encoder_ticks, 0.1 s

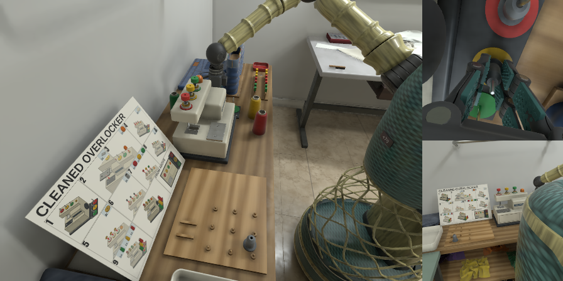R joints 130 43 31 97 -61 -62 39, 774 -364 36, -1 0 -100, -14 -99 0, 19. Torso joints 469. Base. Camera 750 582 617, 4 -75 -66, -100 -5 0
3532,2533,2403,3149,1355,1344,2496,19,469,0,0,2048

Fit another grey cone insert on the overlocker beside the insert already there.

3532,2533,2403,3148,1355,1344,2495,35,469,0,0,2048
